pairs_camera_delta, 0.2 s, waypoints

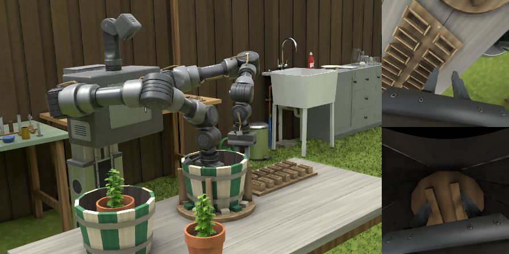R 72 242 1766, 5 97 22, -64 -14 76, 66. L 216 141 2022, 5 97 22, -91 -5 42, 30. Base. Camera 684, -4 -97 -22

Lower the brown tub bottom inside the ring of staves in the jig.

R: position x=+0 y=+1 z=+0 rotation rx=+0.3 ry=+0.6 rz=+0.1 grip=+12 | L: position x=-1 y=+0 z=+0 rotation rx=-0.1 ry=-0.1 rz=+0.4 | base forward=+0 left=+0 turn_left=+0.1
